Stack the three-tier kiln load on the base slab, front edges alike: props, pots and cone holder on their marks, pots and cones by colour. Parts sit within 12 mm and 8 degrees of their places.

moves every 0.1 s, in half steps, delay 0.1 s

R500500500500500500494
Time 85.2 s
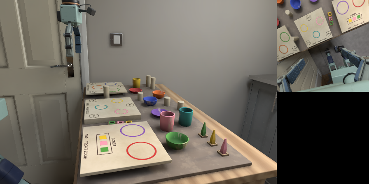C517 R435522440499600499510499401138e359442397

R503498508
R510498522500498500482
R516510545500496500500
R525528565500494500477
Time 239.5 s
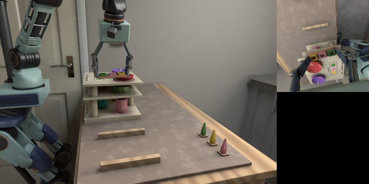C517 R476533417490597524407499464103e409463449

R479478526502464501500e485484508
R480486528500464500500e484484510
R483494527500464500500
R482500529500462500500
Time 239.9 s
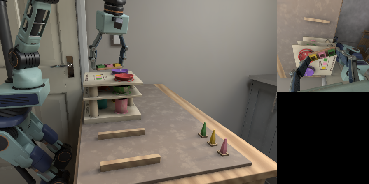C517 R471528423483596520421499439103e406459452

R482504529499462502500
R484506530502464501500
R483510532502464501500
R482512529500464500500
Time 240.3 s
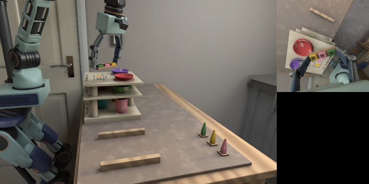C517 R467528429478596515441499419103e403456456

R484512530500464500500
R484512530500464500500
R483514532500464500500
R481512531500462500500
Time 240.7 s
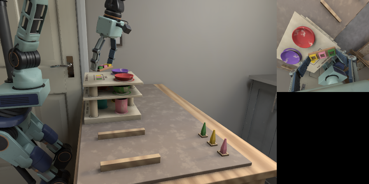C517 R464531436474596509466499406103e399453460

R482512529500462500500
R484514530500464500500
R483516532502464501500
R482516529500464500500
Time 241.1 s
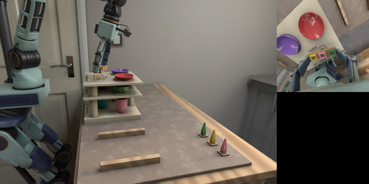C517 R460534443473596501494499400103e395450464

R485518528500464500500
R487518523500472500500
R492518516502480501500
R494510508502490501500
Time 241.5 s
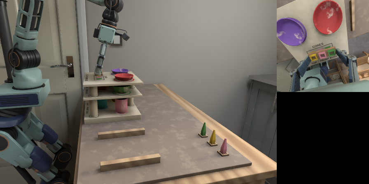C517 R456538449474596494519499402103e391448467

hold
R500500500500500500500
hold
hold
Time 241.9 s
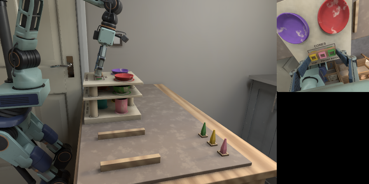C517 R456540450474596494524500403103e390447468

hold
R500508500
R502516501500498500500
R502514501
R500510500500500500512
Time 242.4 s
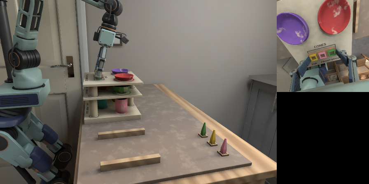C517 R456542450473596494524500403103e391448468

hold
hold
hold
hold
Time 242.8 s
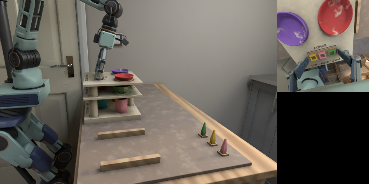C517 R456543450473596494524500403115e391448468

hold
R509478504
R519458511501500498495
R539456534501500494500
R558464556502500492492
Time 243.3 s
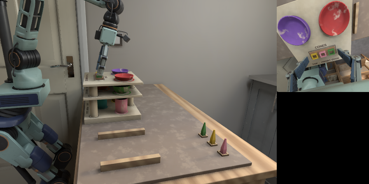C517 R458538451474596494524500403113e391448468

R568476571502500490500
R570488577503500488494
R568498580504500486500
R568504578504500486495
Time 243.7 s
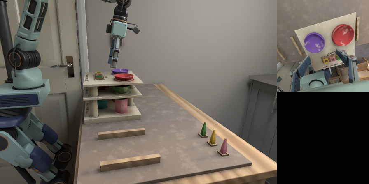C517 R472532465481598495524500403100e397450470

R569506579504500486500
R569508579504500486494
R568508580504500486500e538522513
R568508578504500486494
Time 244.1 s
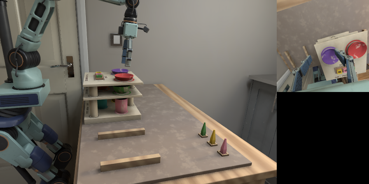C517 R487534482490600498524500403089e406455474

R569510579505500485500
R564510576504498486497
R551506561503498488500
R539504545502500490500
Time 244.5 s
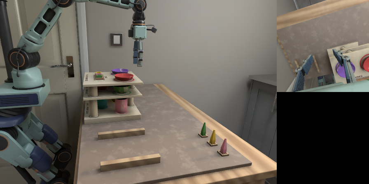C517 R501536499500600500524500403081e415461479

R520502523
hold
hold
hold
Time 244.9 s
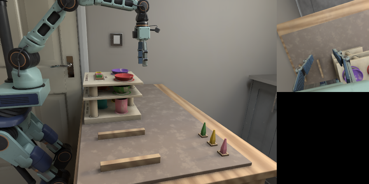C517 R506536505504600501524500403081e418463481

hold
B500498500
B499496500
B498493500
